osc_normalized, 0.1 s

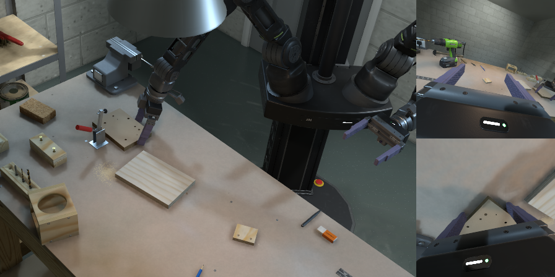R 240 -662 18, 4 -30 -95, 99 13 0, 110. L 513 -9 236, 62 -79 -7, -78 -62 7, 110. Camera 1789 -590 1349, -75 8 -66, 2 100 10

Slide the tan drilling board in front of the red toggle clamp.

[0.003, 0.001, -0.001, 0.000, 0.000, 0.000, -1.00, 0.000, 0.000, 0.000, 0.000, 0.000, 0.000, -1.00]
